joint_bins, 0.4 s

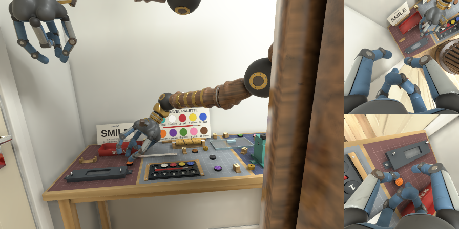R joints -22 28 -10 54 47 -71 7, 616 246 44, -15 66 -73, 98 21 0, 30, tips 0 -22 179, 50 0 179, 0 27 179, 26 0 113. L joints -34 74 86 137 -58 -108 -4, 542 434 448, 39 0 -92, 0 -100 0, 30, tips 0 22 179, 50 0 179, 0 -27 179, 26 0 114. Torso joints 537. Camera -128 247 402, 94 -25 -25, -27 -96 -6

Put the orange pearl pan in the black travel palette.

128 129 128 125 129 130 126 38 128 128 128 128 128 128 128 128 128 128 128 128 128 128 128 128 128 128 128 38 128 128 128 128 128 128 128 128 128 128 128 128 128
